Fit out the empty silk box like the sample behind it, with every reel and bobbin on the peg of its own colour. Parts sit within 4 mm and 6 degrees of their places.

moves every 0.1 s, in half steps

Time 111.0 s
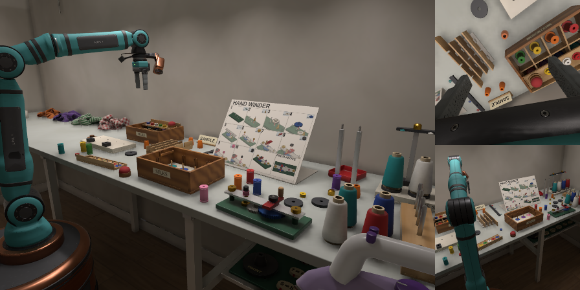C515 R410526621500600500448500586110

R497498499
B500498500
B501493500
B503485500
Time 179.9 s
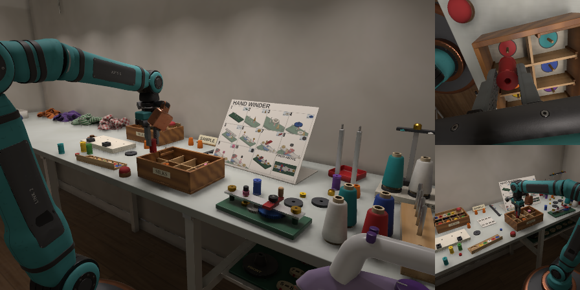C515 R442571519500600500562500579027

R497534499
R497554499
R497562499
R499560498
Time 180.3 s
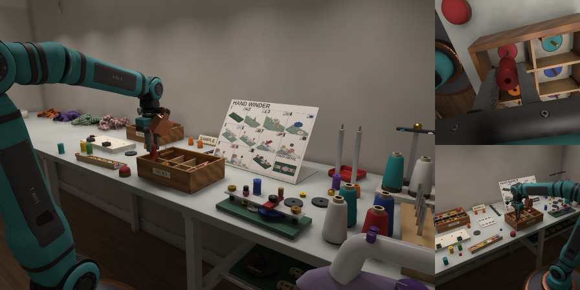C515 R441578519500600500562500579027

R499552498
R499542498
R499536498
R499536498
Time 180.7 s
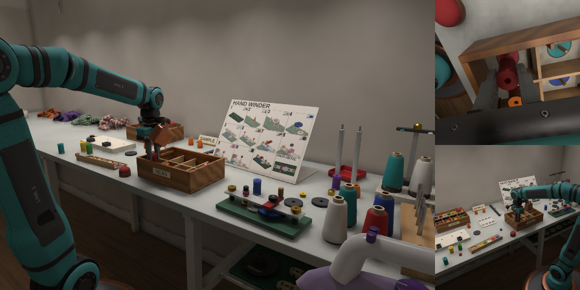C515 R442586519500600500562500579027

R499536498
R499530498
R499522498
R499514498
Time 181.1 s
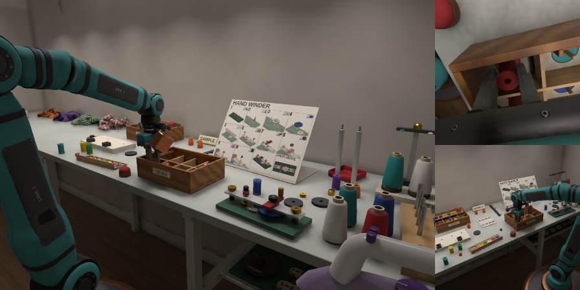C515 R442591519500600500562500579027

hold
hold
hold
R499498498500500500510
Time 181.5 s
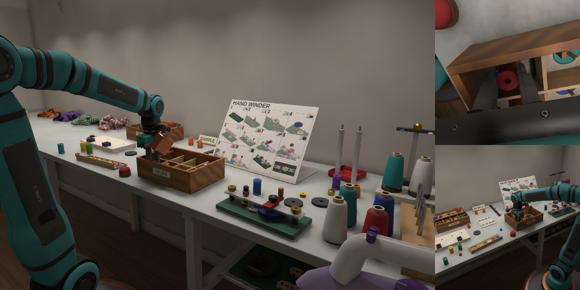C515 R442592519500600500562500579027

hold
hold
hold
R499484498
R500462500
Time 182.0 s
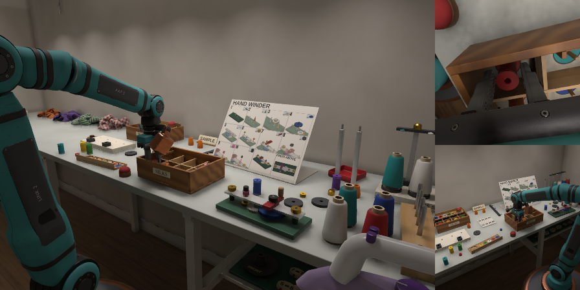C515 R442592519500600500562500579037

R500430500
R501400497
R515392490
R540408478
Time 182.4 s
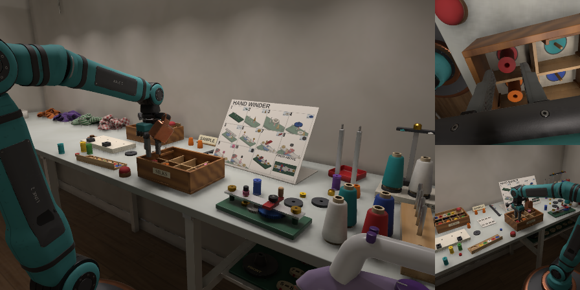C515 R442579519500600500561500579037

R571438464500500500511
R601468452
R622486443
R630496439
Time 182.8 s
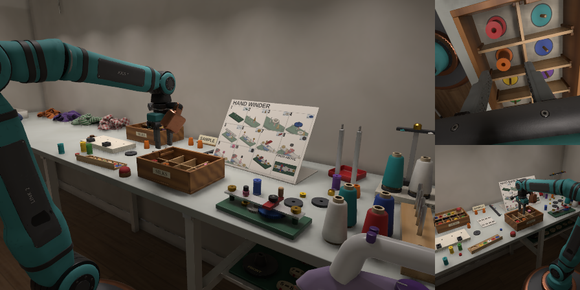C515 R456571513499600500561500579048

R634498437
R636500436
R636498436
R635500434
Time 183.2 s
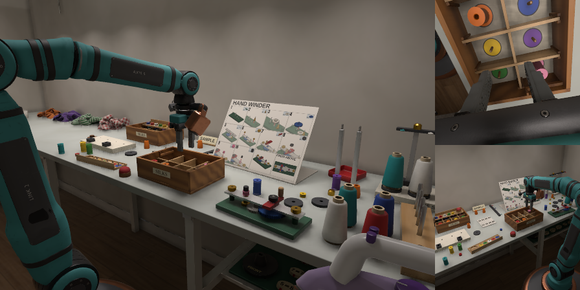C515 R475571504499600501561500579048

R635500434
R635500434
R636502436
R636502436
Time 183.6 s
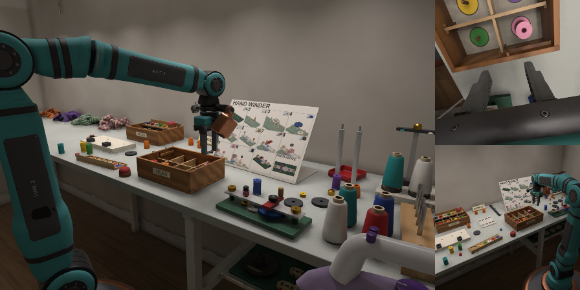C515 R499571493499600501561500579048

R636506436
R636512436
R632526438
R626542439
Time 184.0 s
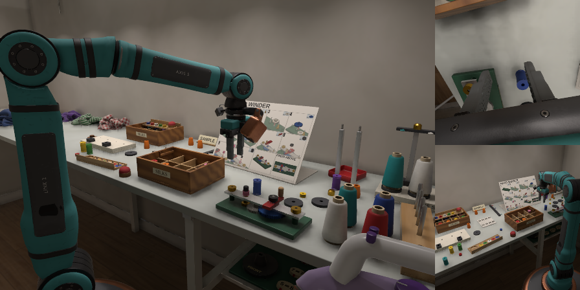C515 R521573483499600501562500579048

R605554450
R575558462
R543548478
R520530490
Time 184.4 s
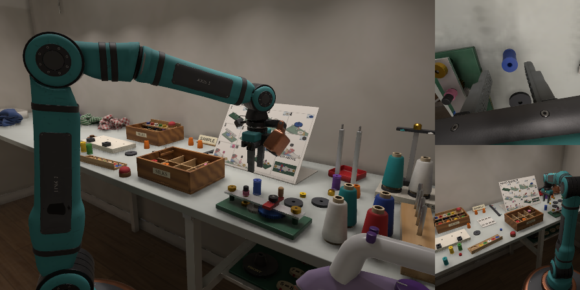C515 R535582476499600500561500579048

hold
hold
hold
hold
hold
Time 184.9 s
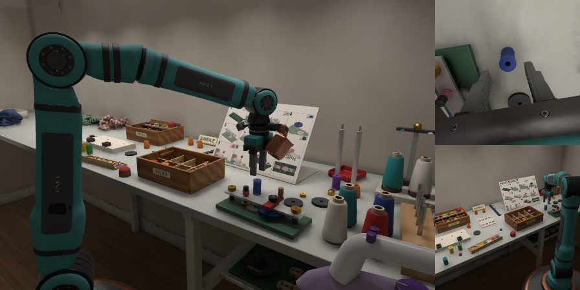C515 R536584475500600500562500579048

R498512501
R498528501
R498546501
R497552499
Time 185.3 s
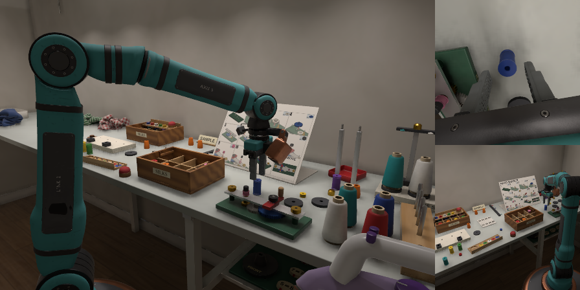C515 R536589476500600500561500579048

R497546499
R497536499
R497524499
R498514501
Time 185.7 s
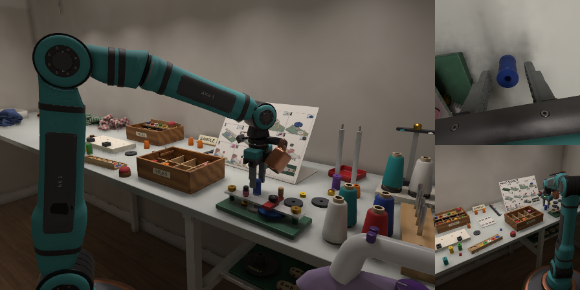C515 R536595475500600500561500579048

R498506501
hold
hold
R499498498500500500460
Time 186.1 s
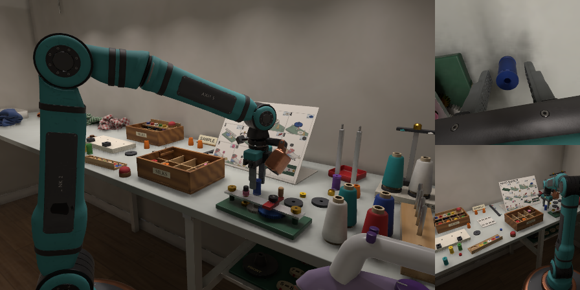C515 R536595476500600500561500579048

R499498498500500500460
R499498498500500500460
R497498499499500498475
hold
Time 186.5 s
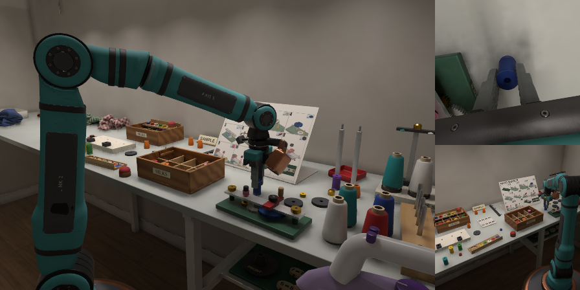C515 R536595475500600500561500579025

hold
R496486502500500500500
R495468503
R485440510
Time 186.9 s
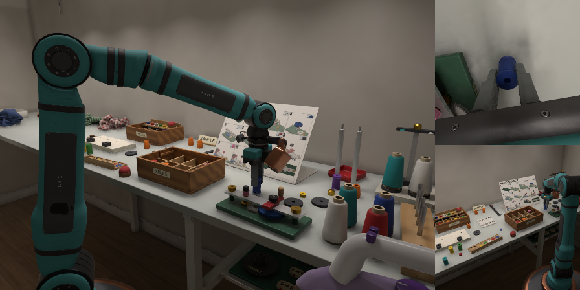C515 R536593476500600500561500579025

R469414522
R448400539
R428402552
R413416564
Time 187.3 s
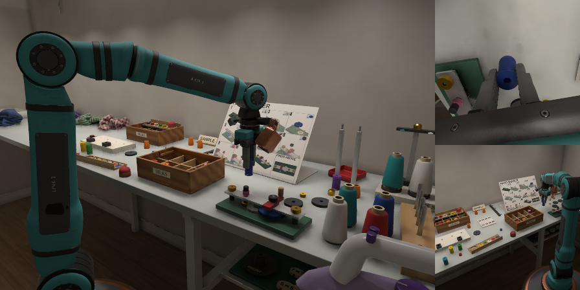C515 R528578482501600499562500579025

R404432571
R397450576
R395462580
R393474581
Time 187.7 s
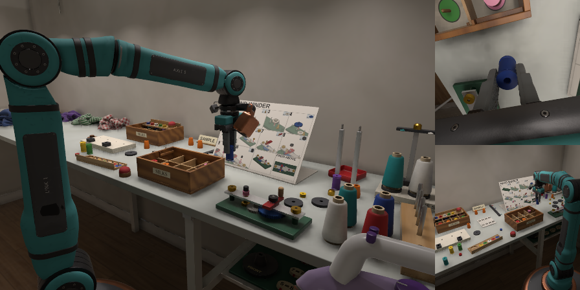C515 R512570494501600499562500579025

R391484582
R389492582
R389496582
R389500582
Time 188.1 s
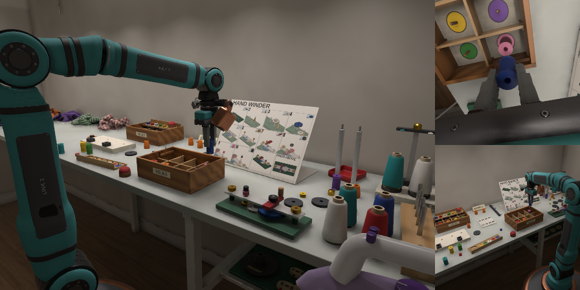C515 R497569506501600499562500579025

R389502582
R388504581
R390504580
R402508572
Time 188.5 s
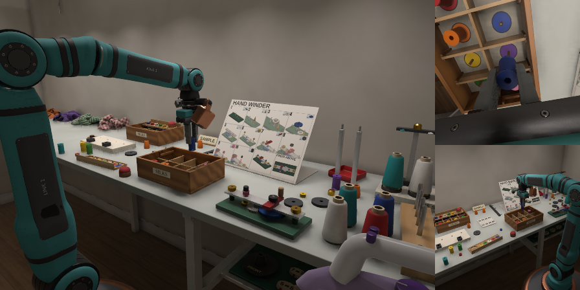C515 R479569519501600499562500579025

R421508557
R448508539
R472506521
hold
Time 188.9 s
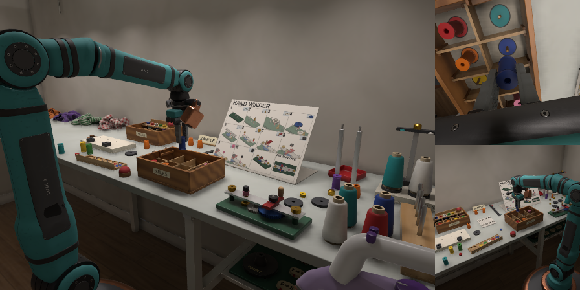C515 R469571528500600499561500579025

hold
hold
hold
R499514498
R501532497501500502500
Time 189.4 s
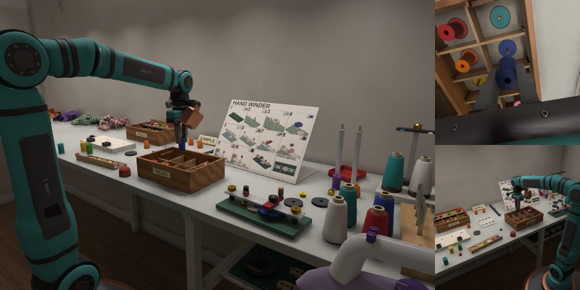C515 R469571528500600500561500579025

R501554497
R501562497
R499560498
R499550498
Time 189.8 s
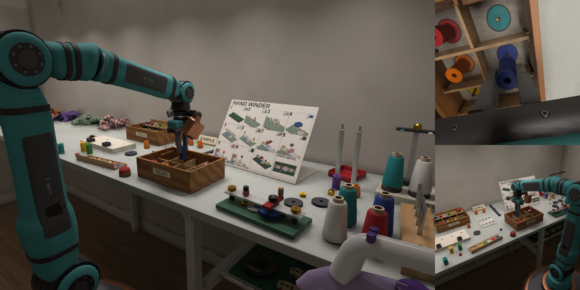C515 R469582528499600500561501579025

R499542498
R499536498
R499534498
R498534496
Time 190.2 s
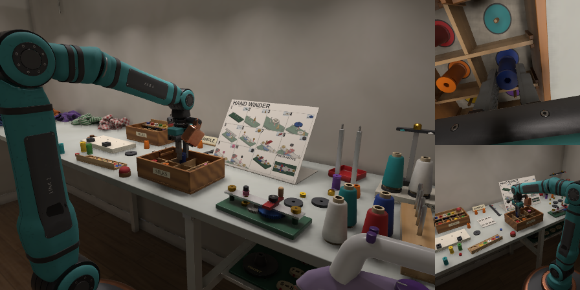C515 R469588528499600500561501579025

R499530498
R499524498
hold
hold
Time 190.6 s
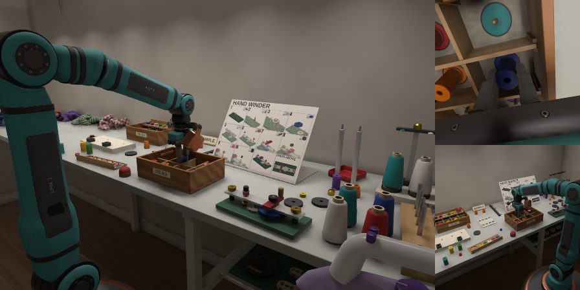C515 R469592528499600500561501579025

hold
hold
R499498498500500500511
hold
hold
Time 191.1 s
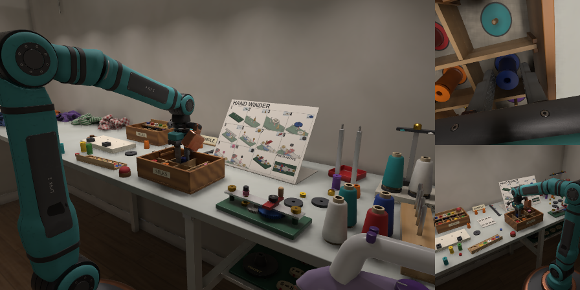C515 R469592528499600500561501579036

hold
R499486498
R499462498
R499430498
R501400497
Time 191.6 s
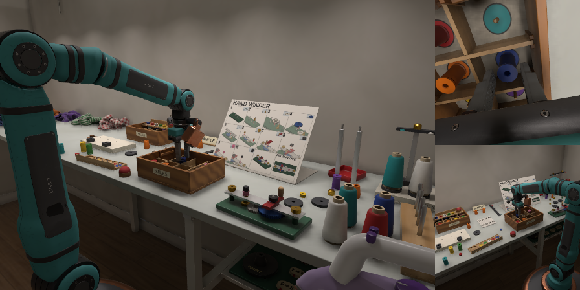C515 R469588528499600500561501579036

R516392492499496498500
R542406481497488495500
R576436469495478489512
R605466456490470485500
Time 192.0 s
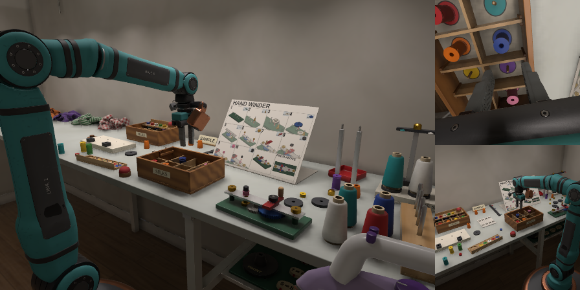C515 R476572525503600498556500583048

R627484450488464481500
R638494444489462479500
R642496444490460476500
R644498443490460476500
